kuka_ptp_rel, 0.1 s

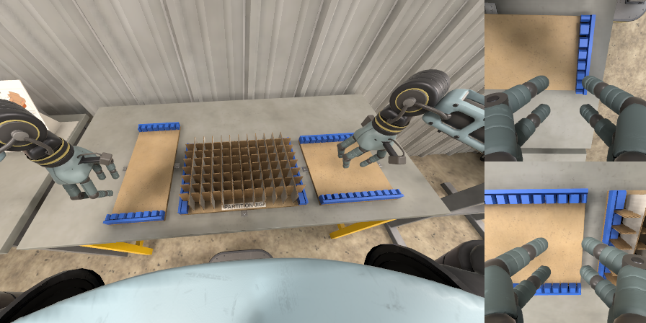R joints 70 88 -69 124 -90 92 125, 373 -354 180, 0 0 -100, -1 100 0, 35, tips 18 -26 130, 19 25 131, -19 25 131, -19 -25 131. L joints 84 95 -82 131 -89 91 -143, 339 355 181, 0 0 -100, -100 -2 0, 34, tips 19 25 131, 19 -25 131, -19 -25 131, -19 25 131. Torso joints 739. Base. Head -4 57. Camera 122 -5 593, 54 -4 -84, -7 -100 0

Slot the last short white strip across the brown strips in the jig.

END
